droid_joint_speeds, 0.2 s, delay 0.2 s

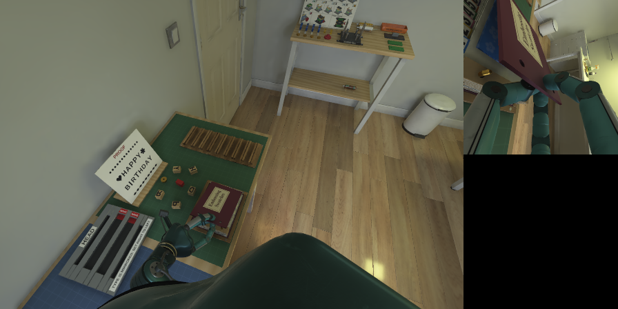R joints 2 -18 124 -44 -77 130, 289 -217 102, -17 -93 -32, -82 -5 58, 0, tips 0 -6 150, 10 6 152, -5 3 151. Torso joints 730. Base. Head -52 52. Camera 77 -59 769, 39 -49 -78, -78 -62 0

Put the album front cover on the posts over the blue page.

[0.34, 0.10, 0.11, 0.71, -0.26, -0.35, 0.73, 0.000, 0.000, 0.000, 0.000, 0.000, 0.000, 0.000, 0.000, 0.000, 0.000, 0.000, 0.000, 0.00, 0.00, 0.00]
